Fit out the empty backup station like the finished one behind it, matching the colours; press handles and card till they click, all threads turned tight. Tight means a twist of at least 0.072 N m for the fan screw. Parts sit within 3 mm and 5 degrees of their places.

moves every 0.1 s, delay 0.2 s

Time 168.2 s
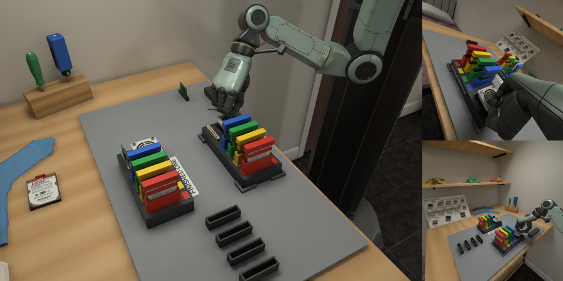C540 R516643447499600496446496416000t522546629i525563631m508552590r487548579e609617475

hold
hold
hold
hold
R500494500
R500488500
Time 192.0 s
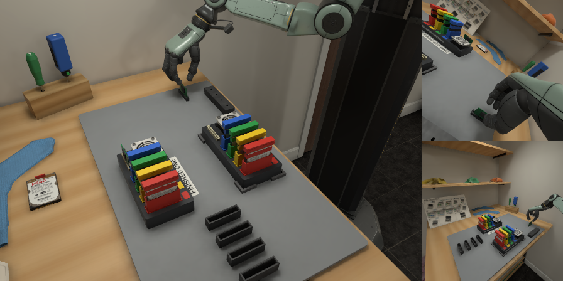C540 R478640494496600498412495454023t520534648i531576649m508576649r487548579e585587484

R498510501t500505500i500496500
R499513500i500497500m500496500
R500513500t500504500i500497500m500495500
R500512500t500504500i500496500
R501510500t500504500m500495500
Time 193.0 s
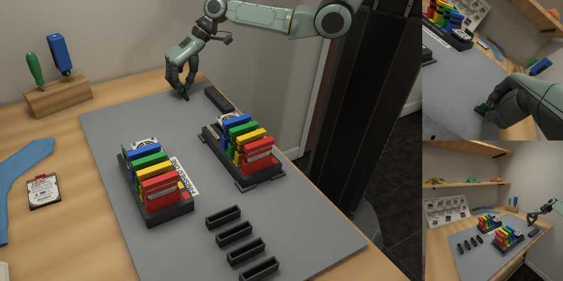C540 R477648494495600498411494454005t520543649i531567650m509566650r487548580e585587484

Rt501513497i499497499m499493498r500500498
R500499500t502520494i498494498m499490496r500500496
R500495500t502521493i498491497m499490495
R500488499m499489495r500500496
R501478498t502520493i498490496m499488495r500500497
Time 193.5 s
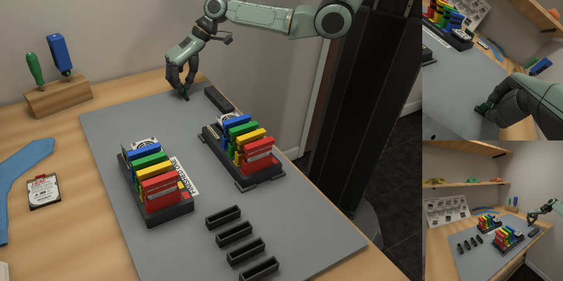C540 R477648494495600498411495454002t520545649i530566650m508566650r487548577e585587484

R504470492r500500497
R509464476r500500497
R515465461r500501497
R520474450r500501497
R522484445
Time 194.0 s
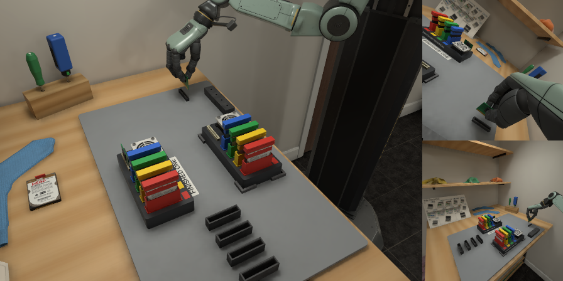C540 R480633487495600498411494454001t520545649i530566650m509565651r487548572e588587482

R522492443r499501498
R522498442
R523503442
R522507443r500502498
R520511448
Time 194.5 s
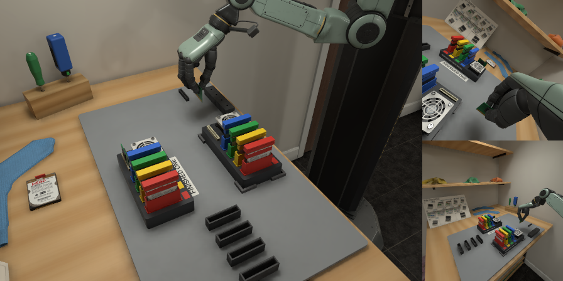C540 R492627457495600499411495455001t520545649i530566650m509565651r486550569e602590475

R518514456499500500500
R512514470
R506512484
R502507494
hold
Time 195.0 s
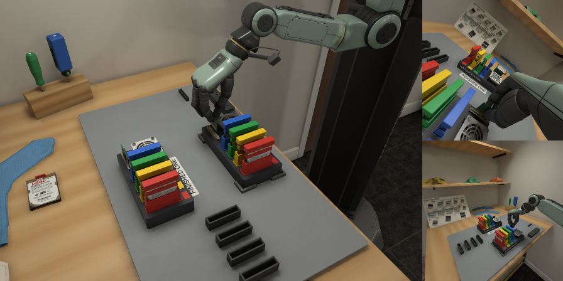C540 R501633434495600499411495455001t520545649i530566650m509565651r486552567e611590476

hold
R500503500500497500500
R500506500500495500500
R500508500
R500509500500499500500
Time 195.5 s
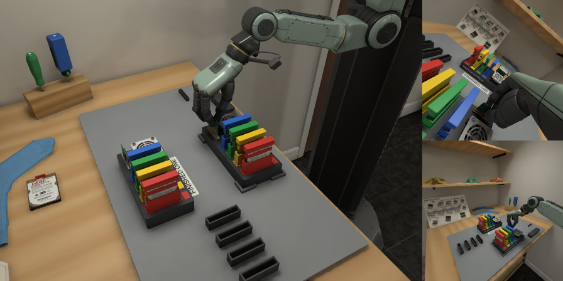C540 R502636433495600498413495451001t520545649i530566650m509565651r486552567e611590476

R500509500
R500509500
R501510500
R500510500
R500508500
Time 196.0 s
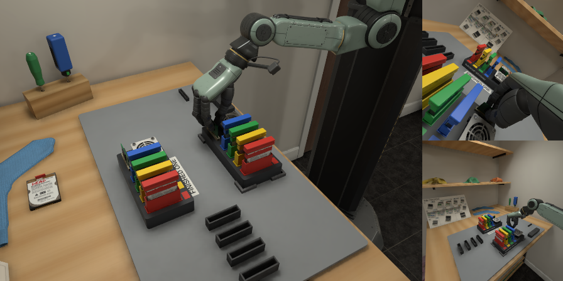C540 R501639433495600498413494450001t520545649i530566650m509565650r486552567e611590476

Rt501520493i499492497m499489494
R500504500
R500502500
R500501500
hold
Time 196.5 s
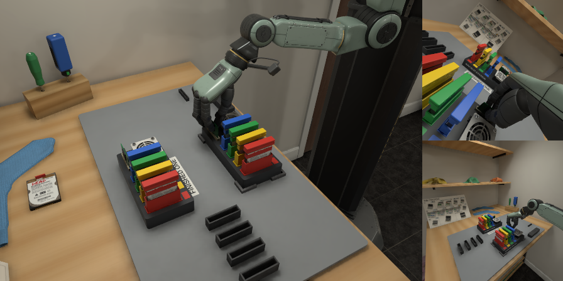C540 R501639433495600498413494450001t520545649i531566650m509564650r486552567e611590476

hold
R501502500t500510497i499496499m499494498
Rt500499500i500499500m500499500
R500503500i500501500m500501500
R500502500
R501497500t500500499i500501500m500501500
R501489499t500499500i500501500m500501500
R504477496t500495499i500505499m500505499r500500501
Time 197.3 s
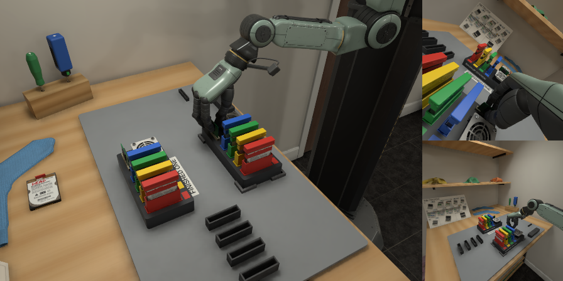C540 R501640433495600498413495450005t520542649i531567650m509566650r486552567e611590476

R510466491t500492500i500509500m499511499r500498505
R521462480500501500500t500490500i500511500m499513499r500499506
R531462470500502500500t500490500i500511500m499512500r500499506
R536467465500503500500t500490500i500511500m500510500r500499506
R536472463500503499500t500489500i500511500m500510500r500499506
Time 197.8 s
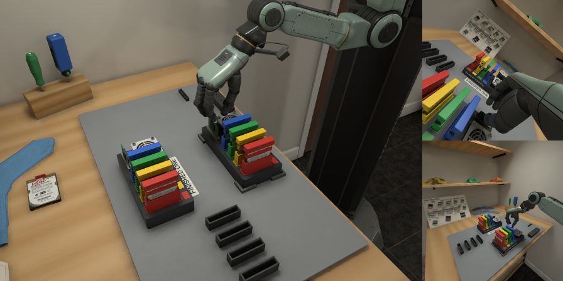C540 R508624426494600498413494452025t520534649i531577650m509578649r486550572e614590477

R536477463500502499500t500489500i500511500m500511500r500498505
R536481464500502499500t500489500i500511500m500511500
R536483465500502499500t500489500i500511500m500511500
R535484465500502499500t500488500i500511500m500511500
R536485464499502499500i500508500m500508500
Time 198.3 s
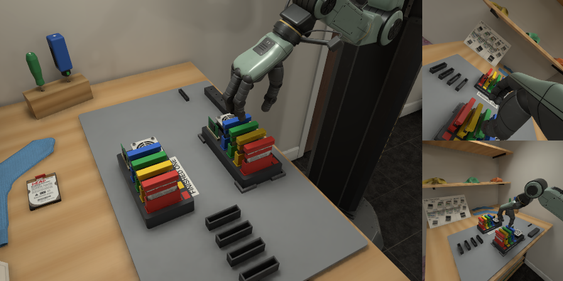C540 R528610407494600499410494456058t520518649i531595650m509595650r486548579e613590479

R537486462499502499500i500505500
R538487462500502499500
R539487460500502499500
R541488458500502499500
R542489457500503499500
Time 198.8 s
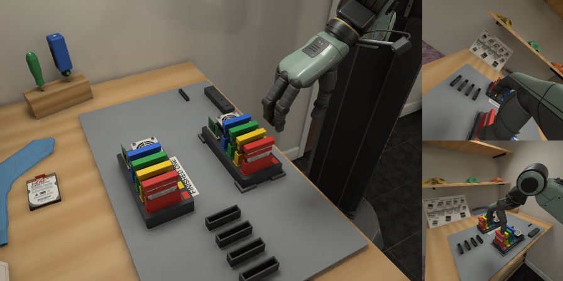C540 R546602389494600499408494460078t520508649i531604650m509604650r486548580e608590473

R544490456500503499500
R543492457500502499500
R541495459500502499500
R533499467500502499500
R522503478
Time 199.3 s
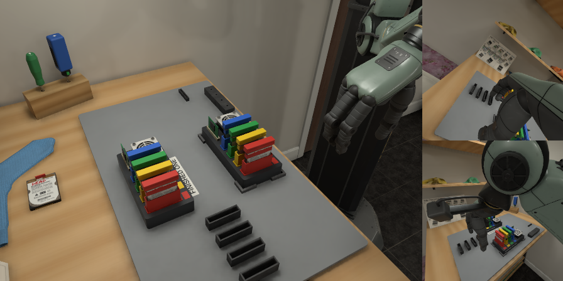C540 R569597366494600499406494465078t520507649i531605650m509604650r486548580e607587453

R511505489
hold
hold
hold
R500500500
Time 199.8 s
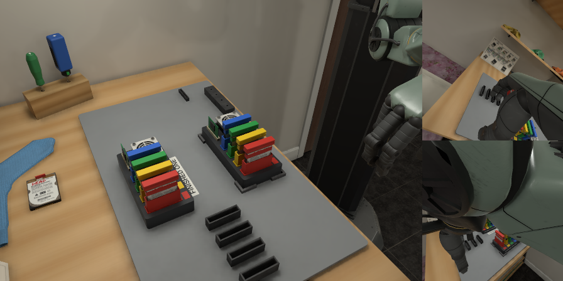C540 R580597355494600499406494467078t520507649i531605650m509604650r486548580e610585444

B500500498
B500500494
B500500488
B500500481
B500500475
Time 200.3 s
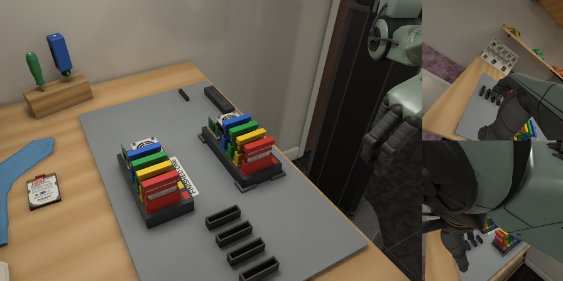C540 R579597355494600499406494468078t520507649i531605650m509604650r486548580e609585444

R499500500 B500500470
B500500465
B500500460
R499500501 B500500455
R499500501500501500500 B500500450
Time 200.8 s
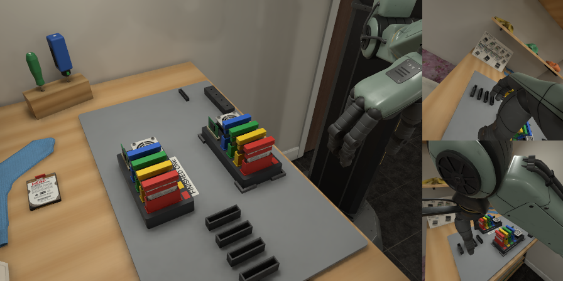C540 R566597360494600500403494477078t520507649i531605650m509604650r486548580e605585446

B500500446
B500500443
B500500440
B500500437
B500500434
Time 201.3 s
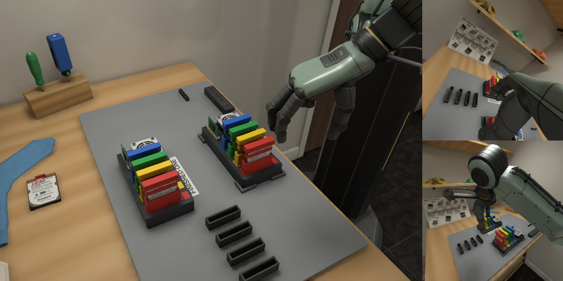C540 R541597374494600501400494498078t520507649i531605650m509604650r486548580e596585450

B500500433
B500500432
B500500431
B500500431
B500500432
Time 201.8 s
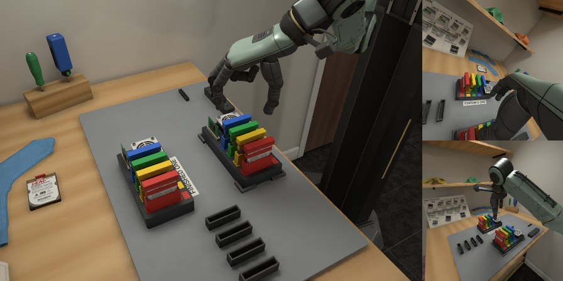C540 R515597398495600502403494523078t520507649i531605650m509604650r486548580e587585457

B500500433
B500500434
B500500436
B500500439
B500500442
